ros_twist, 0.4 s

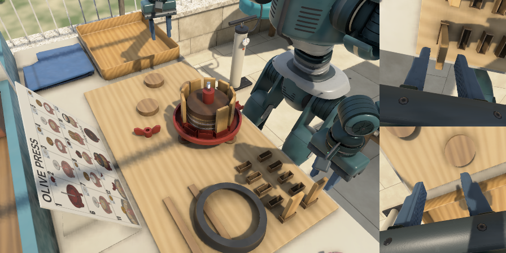R 390 -331 222, 0 0 -100, 98 -18 0, 47. L 309 364 131, -1 1 -100, -2 -100 -1, 34. Base. Camera 768 524 694, -35 -61 -71, -86 51 -1

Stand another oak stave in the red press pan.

right_twist: {linear: {x: 0.000, y: 0.000, z: 0.000}, angular: {x: 0.00, y: 0.00, z: 0.00}}
right_gripper: {position: 0.047}
left_twist: {linear: {x: 0.000, y: 0.000, z: -0.037}, angular: {x: 0.00, y: 0.00, z: 0.00}}
left_gripper: {position: 0.034}
cmd_vel: {linear: {x: 0.000, y: 0.000}, angular: {z: 0.000}}
